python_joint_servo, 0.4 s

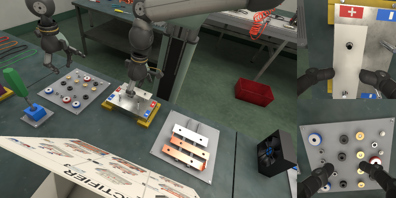R joints 114 44 -128 95 -68 15 -42, 558 -319 107, 0 0 -100, -100 0 0, 39, tips 0 -29 145, 23 103 129, 0 28 147, -23 103 129. L joints 101 9 -111 98 -69 8 0, 482 -4 74, 0 0 -100, 100 1 0, 33, tips 0 27 129, 23 -92 138, 0 -24 130, -23 -92 138. Torso joints 727. Base. Camera 903 200 517, -66 -23 -72, -44 89 12
right.servo_j([1.983, 0.769, -2.228, 1.655, -1.184, 0.260, -0.732])
right.gripper.move(0.039)
right.move_thumb(0.000, -0.029, 0.145)
right.move_index(0.023, 0.103, 0.129)
right.move_middle(0.000, 0.028, 0.147)
right.move_ring(-0.023, 0.103, 0.129)
left.servo_j([1.771, 0.151, -1.941, 1.708, -1.206, 0.147, -0.009])
left.gripper.move(0.033)
left.move_thumb(0.000, 0.027, 0.129)
left.move_index(0.023, -0.092, 0.138)
left.move_middle(0.000, -0.024, 0.130)
left.move_ring(-0.023, -0.092, 0.138)
torso.move(0.727)
base.move(0.000, 0.000, 0.000)

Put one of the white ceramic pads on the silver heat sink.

right.move_middle(0.000, 0.027, 0.147)
left.servo_j([1.752, 0.149, -1.952, 1.700, -1.195, 0.130, -0.015])
left.gripper.move(0.018)
left.move_thumb(0.000, 0.025, 0.128)
left.move_index(0.023, -0.093, 0.138)
left.move_middle(0.000, -0.019, 0.129)
left.move_ring(-0.023, -0.093, 0.138)
